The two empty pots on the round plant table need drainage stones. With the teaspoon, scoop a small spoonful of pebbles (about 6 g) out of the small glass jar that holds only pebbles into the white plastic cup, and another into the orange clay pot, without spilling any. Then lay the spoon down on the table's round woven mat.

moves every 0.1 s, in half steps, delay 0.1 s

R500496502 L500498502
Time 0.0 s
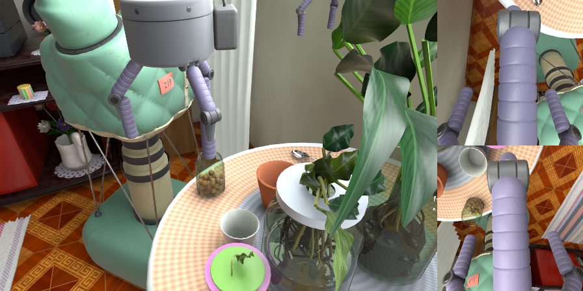C534 R489545321500600500457500410102e433428360 L559541419500600500457500410102e516431478

R500500502 L500500502
R500512502e505518497 L500512502e502518498
R499528504e502534498 L499528504e502534498
R497546504e502550498 L497546504e502550498
R499558504e505558495 L497558504e505560497
R500562502e507562495 L500562502e505564495
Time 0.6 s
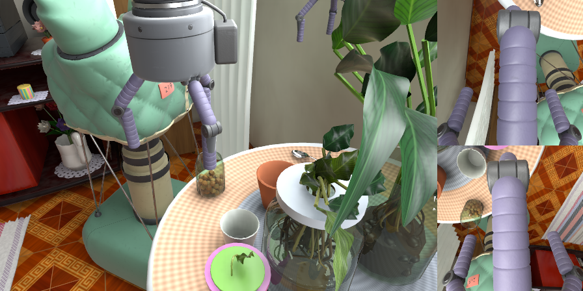C534 R489549321500600500457500410102e433433360 L559546419500600500457500410102e516436478

R500556502e505558495 L500556502e505558497
R500550502e502556498 L500552502e505556497
R498550502e502558498 L498552502e502558498
R499554504e502560498 L498554502e502562498
R500554502e502562498 L500556502e502562498
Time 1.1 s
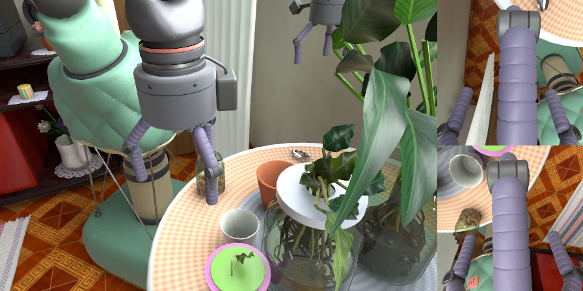C534 R489563321500600500457500410102e433447360 L559560419500600500457500410102e517450477

R500554502e504562499 L500556502e502562498
R500552502e502558498 L500554502e502560498
R500544502e500554502 L500544502e500556500
R498530502e500544502 L500530502e498544502
hold
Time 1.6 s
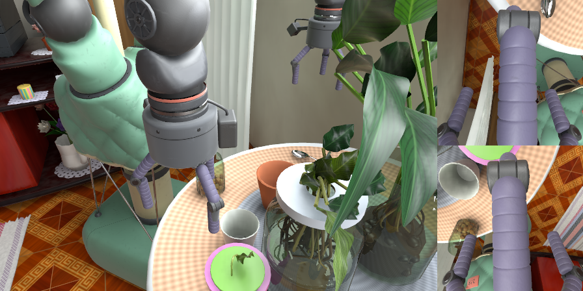C534 R489574321500600500457500410102e433457360 L559570419500600500457500410102e517460477

hold
hold
hold
R483494505 L497500491500492500497
R464486508 L496500479500482500490
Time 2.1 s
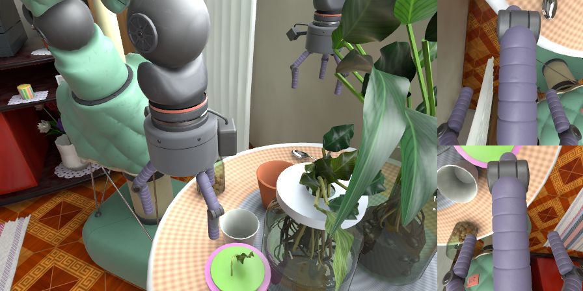C534 R489576321500600500457500410102e433460360 L559572419500600500457500410102e516463478

R441478510 L495500462500470500500
R427474511 L494500452500460500484
R414470513 L495502448498456500500
R408468516 L497502447498452500485
R406466515 L499502449498452500500
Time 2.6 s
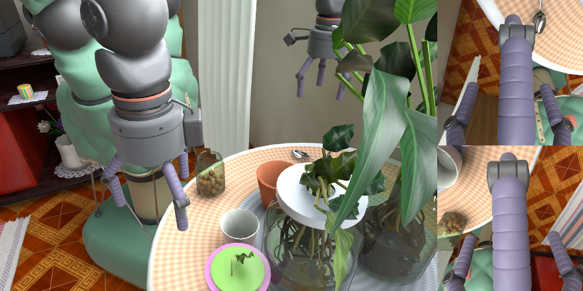C534 R477572323500600500457500410102e424455365 L558573411500600500477500403086e516465472

R410468514 L503502450500452500493
R423472510 L505502452500454500500
R439478509 L506502454500454500494
R460486507 L507502459498452500500
L507504461498452500494
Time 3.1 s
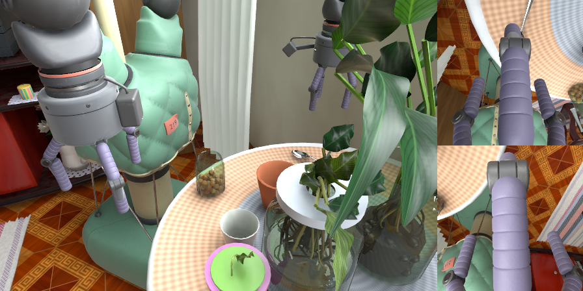C534 R460567325500600500457500410102e413449373 L559574400500600500511501401067e517470464

L508506465498452500500
L508508467500454500495
L509510471500454500500
L509512473500452500495
L510516477500452500500
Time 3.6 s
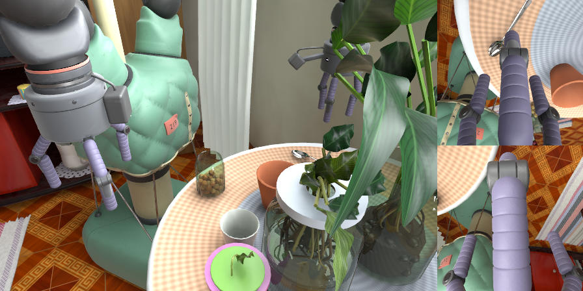C534 R457566325500600500457500410102e412448374 L561576392499600500545500411057e518475458

L510520479500452498496
L509524483498454498500
L508526487498454498497
L508532489498452500500
L507536493500452500497
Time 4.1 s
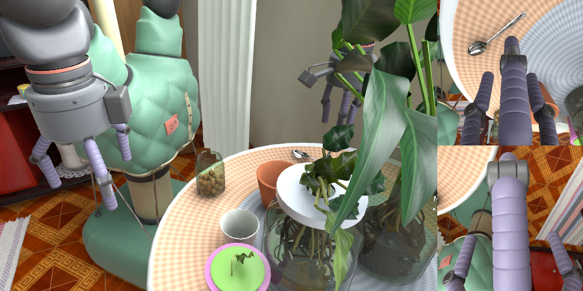C534 R457566325500600500457500410102e412448374 L563581387500600500573500431044e520481453

L507542495500452500500
L504544499500454500497
L502546500498454500500
L500546502498454500500
L499540504500460500500
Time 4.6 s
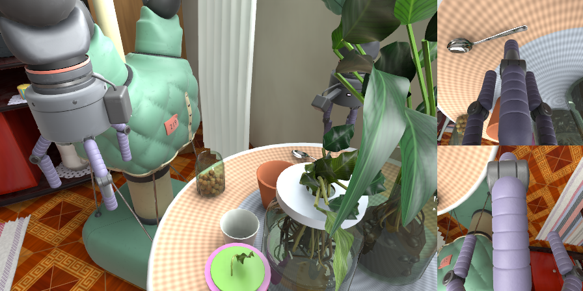C534 R457566325500600500457500410102e412448374 L565590386500600500592500460038e522487451

L499532504500468500500
L499518504500480500500
hold
hold
hold
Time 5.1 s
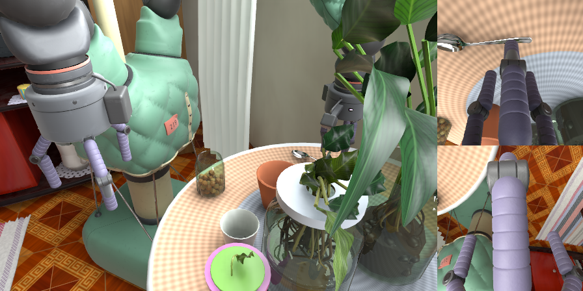C534 R457566325500600500457500410102e412448374 L565596386500600500598500481038e523491450

hold
hold
hold
R499494504 L497494504
R499492504
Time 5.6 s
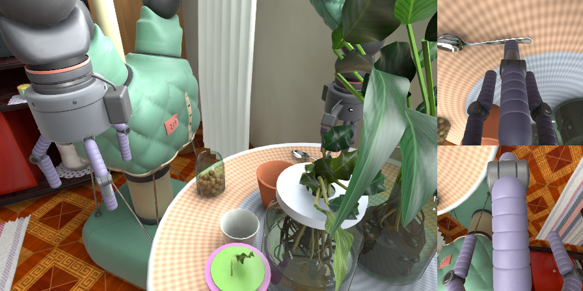C534 R457566325500600500457500410102e412448374 L565596386500600500598500481038e523491450

hold
hold
hold
L500510502500498500500
L501526504
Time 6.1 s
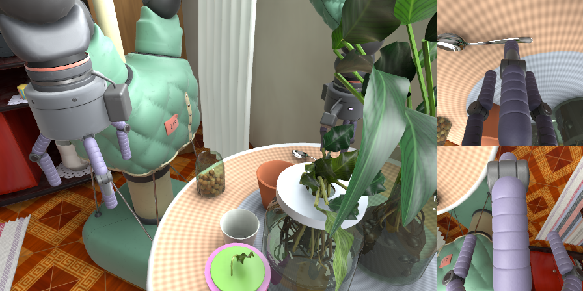C534 R457565325500600500457500410102e411448375 L564596387500600500598500481038e523490450

L501544506500496500500
L503552507
L501550504498496500500
L501540504
L500528502
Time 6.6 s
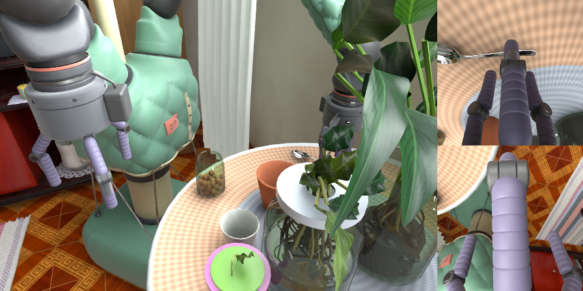C534 R457565325500600500457500410102e411448375 L565605387499600500599501483038e525495449

L500522502
L500516502
L500510502
hold
hold
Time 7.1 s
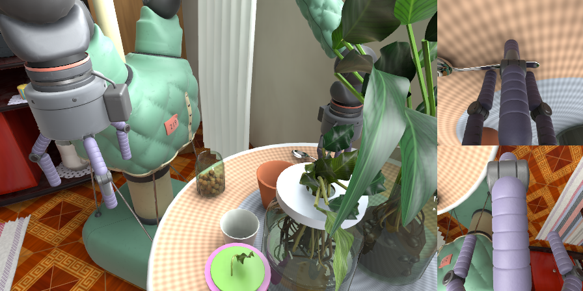C534 R457565325500600500457500410102e411448375 L565610387500600500599500484038e526499448

L500502502500500500462
hold
hold
hold
hold
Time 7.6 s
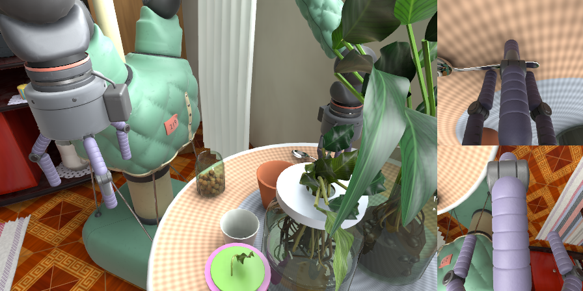C534 R457565325500600500457500410102e411448375 L565610387500600500599500484029e526499448

hold
hold
hold
L498498502
L498484502
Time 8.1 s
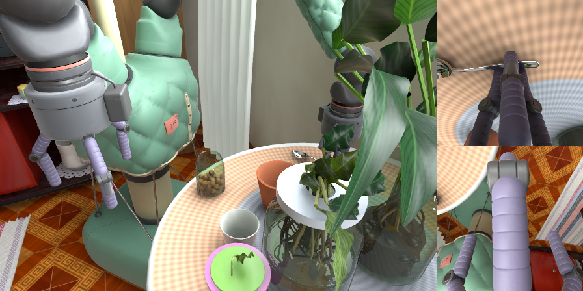C534 R457565325500600500457500410102e411448375 L565610387500600500599500484014e526499448

L494468501500502500500
R497496504 L480440496497510495500
L461424493495520493500
L439422489492532490500
L425428488490540490500
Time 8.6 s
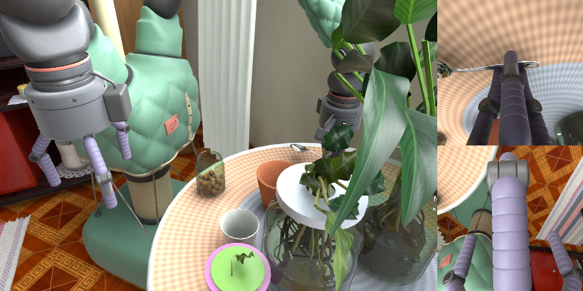C534 R457565326500600500457500410102e411448375 L561601386503600498597497477014e521488450

L415438489488544490500
L410446490486544489500
L408450491485544491500
L408452493483544493500
L410454494483546493500
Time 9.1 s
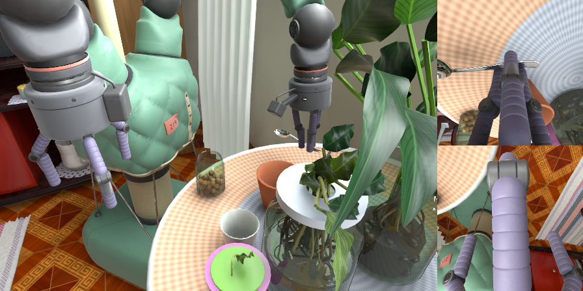C534 R457565326500600500457500410102e411448375 L545590384508599488587487452014e513475454

L410456494483546495500
L410458492483546495500
L412460490482544497500
L415464489482544497500
L417466487482544499500
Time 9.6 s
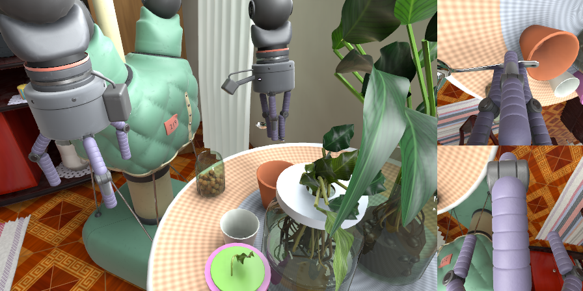C534 R457565326500600500457500410102e411448375 L525581381506596472563474427014e503462461

L419468485482546499500
L424470484482546501500
L426472483481546503500
L430474481481544505500
L433476480481546505500
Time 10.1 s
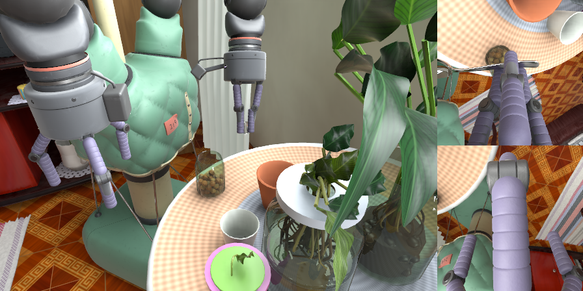C534 R457565326500600500457500410102e411448375 L510576378496592461539465415014e499458464

L435478478481546505500e499496492
L439478477481546507500e502502490
L441480477482546507500
L445480478482546509500
L447482478482546511500
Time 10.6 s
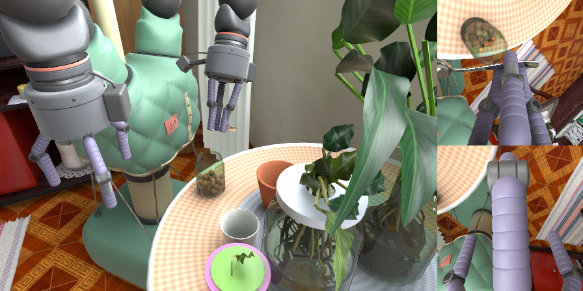C534 R457565326500600500457500410102e411448375 L495571373477585453509454412014e498458462

L451482479484546511500
L453482479484546511500
L457484480485546514500
L458484482485544514500
L466486486488538512500
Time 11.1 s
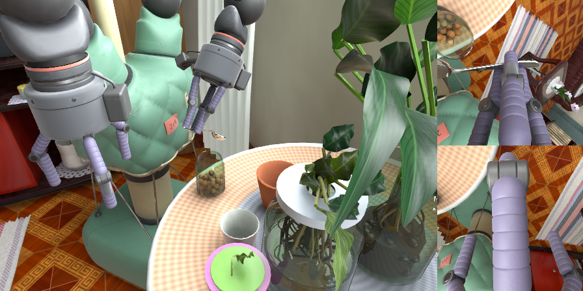C534 R457565326500600500457500410102e411448375 L486569368457578455487445418014e499461459

L475488489490530510500
L485492495495520507500
hold
hold
hold
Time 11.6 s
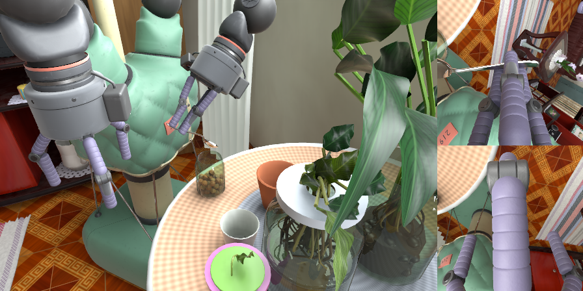C534 R457566326500600500457500410102e411448375 L481567366443572461475439425014e501465454

hold
L502500502495500505500
L504502503489500514500
L507510505481500525500
L509514508476500532500
